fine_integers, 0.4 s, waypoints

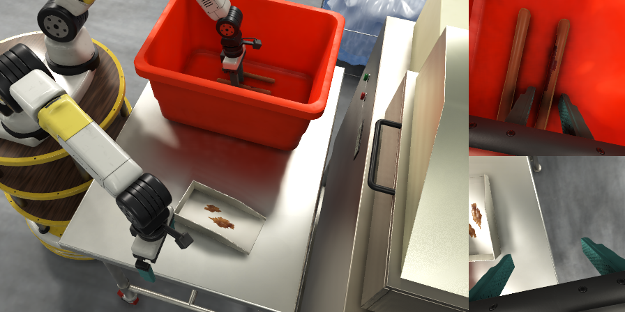R 642 -452 1047, 0 0 -100, 0 -100 0, 110. L 629 270 863, 15 0 -99, 0 -100 0, 40. Camera 865 -743 1982, -12 53 -84, 96 28 4
64207,-45250,104691,-31413,17,24,11000,62862,26997,86341,-31311,-1,-2438,3988

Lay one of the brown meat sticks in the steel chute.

64169,-45224,104677,-31416,19,12,11000,62899,26935,86273,-31309,9,-2447,1188
